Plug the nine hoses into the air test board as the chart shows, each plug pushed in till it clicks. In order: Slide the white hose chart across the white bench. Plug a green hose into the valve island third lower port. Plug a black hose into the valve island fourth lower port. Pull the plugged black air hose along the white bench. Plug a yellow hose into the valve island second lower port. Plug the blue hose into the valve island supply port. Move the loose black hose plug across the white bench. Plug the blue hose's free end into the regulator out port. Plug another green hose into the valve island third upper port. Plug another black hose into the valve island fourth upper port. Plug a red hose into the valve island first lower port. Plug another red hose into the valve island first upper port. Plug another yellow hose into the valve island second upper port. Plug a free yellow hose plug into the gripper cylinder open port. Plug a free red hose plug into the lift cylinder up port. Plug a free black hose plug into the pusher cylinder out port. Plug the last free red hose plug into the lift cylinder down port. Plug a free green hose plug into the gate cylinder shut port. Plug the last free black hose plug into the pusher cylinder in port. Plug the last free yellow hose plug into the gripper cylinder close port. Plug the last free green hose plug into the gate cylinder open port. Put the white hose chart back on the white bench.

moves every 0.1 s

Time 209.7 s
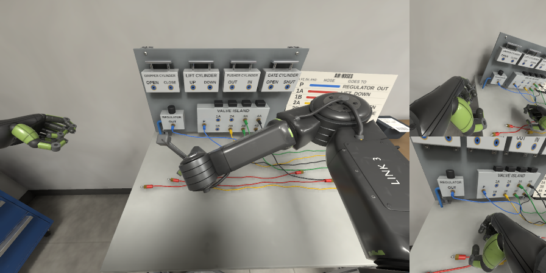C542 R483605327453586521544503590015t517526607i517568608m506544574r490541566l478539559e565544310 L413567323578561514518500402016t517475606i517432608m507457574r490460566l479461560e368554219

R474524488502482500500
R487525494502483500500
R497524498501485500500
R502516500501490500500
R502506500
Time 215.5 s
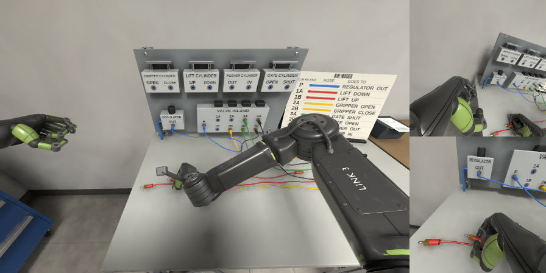C541 R474625326448585509517500599000t519535606i519557608m506544564r490541557l479540552e564556311 L413567323578561514518500402016t517475606i517432608m507457574r490460566l479461560e368554219

R501490501500502500500t502523485m500501499r499501499l500501499
R501479501500505500500
R503467501499509501500
R506458502499514501500
R513453507499518501500
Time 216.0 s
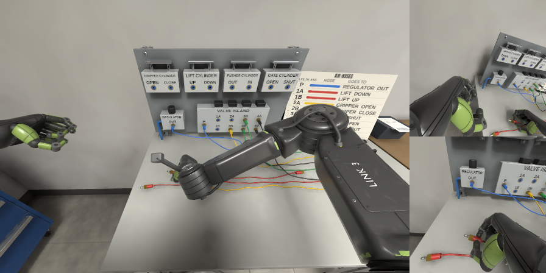C542 R476612327450585515530501595001t519535607i519556609m506545563r490542556l478541551e563549310 L413567323578561514518500402016t517475606i517432608m507457574r490460566l479461560e368554219

R520452512498520501500
R527454518498521501500
R532457522498521501500
R534463523498522502500
R535472523498522502500e512485494
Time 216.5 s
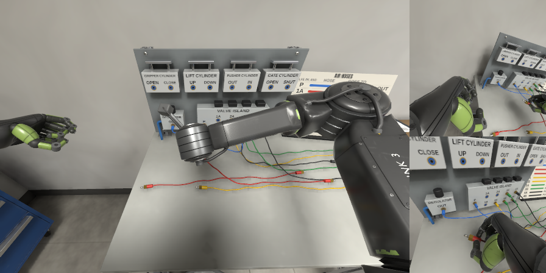C542 R490589338457585531564505577001t519535607i519556609m506545563r490542556l478541551e570537307 L413567323578561514518500402016t517475606i517432608m507457574r490460566l479461560e368554219

R536488525499521501500t502524484i505478483r500501499e511493496
R537504527499521501500e510503499
R537518527499521502500
R536525527499521502500
R531528527500521502500
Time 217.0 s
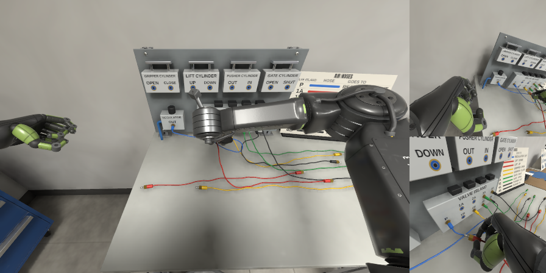C542 R510593353469585543589509545000t518535607i519557609m506545563r490543556l478541551e575539307 L413567323578561514518500402016t517475606i517432608m507457574r490460566l479461560e368554219

R522526525500521502500
R512523523500521502500
R504520521500521502500
R500517518500518502500
R500513514500515501500
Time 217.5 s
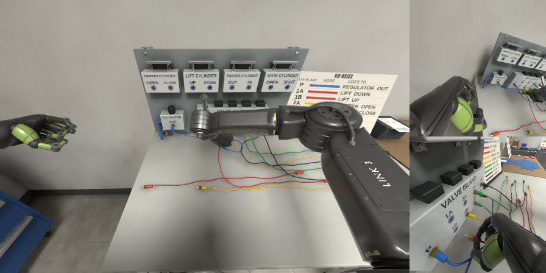C542 R517606366484584552599513509000t518535607i519557609m506545563r490543556l478541551e566549310 L413567323578561514518500402016t517475606i517432608m507457574r490460566l479461560e368554218

R501507508500509501500
hold
R501499499501500500500
hold
hold
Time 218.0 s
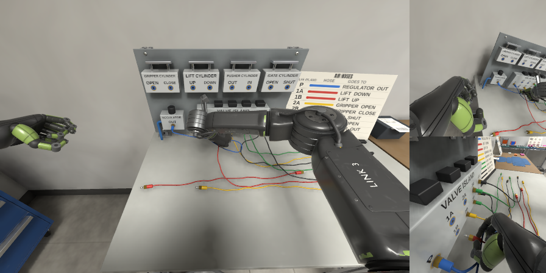C542 R517608369488584553599513500000t518535607i519557609m506545563r490543556l478541551e563551311 L413567323578561514518500402016t517475606i517432608m507457574r490460566l479461560e368554219

hold
R501499499
hold
R502499500
R502499504
R502499507
R501499508
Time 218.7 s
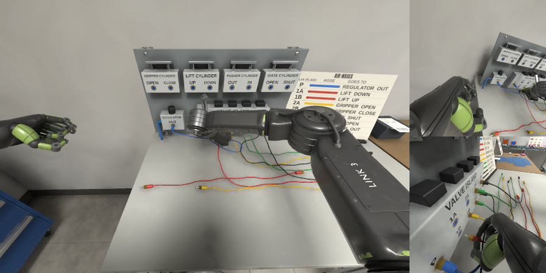C542 R517608371488584553599514501000t518535607i519557609m506545563r490543556l478541551e562551311 L413567323578561514518500402016t517475606i517432608m507457574r490460566l479461560e368554219

R501498507
R501498506
R501499506
R501499504
R501498502
